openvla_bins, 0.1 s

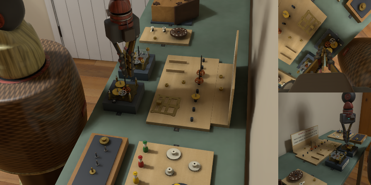R -39 -72 1094, 6 76 64, -87 35 -34, 2. Camera 744, -8 -76 -64

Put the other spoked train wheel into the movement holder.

128 132 131 128 128 128 0
